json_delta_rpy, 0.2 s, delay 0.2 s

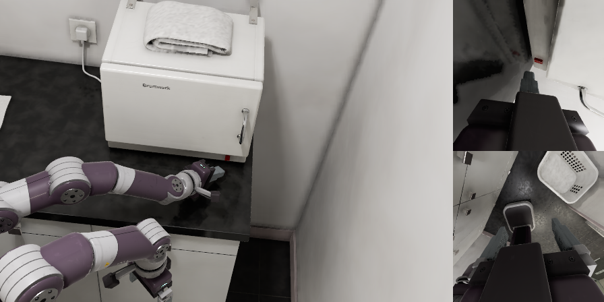R 372 -181 1062, 0 0 -100, 0 -100 0, 94. L 773 29 983, 90 9 -43, 43 3 90, 0. Camera 23 -641 2221, 50 43 -75, 74 -66 11

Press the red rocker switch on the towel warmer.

{"right": {"position": {"x": 0.3, "y": -0.1, "z": -0.1}}, "left": {"position": {"x": 12.8, "y": 7.1, "z": -2.3}}}
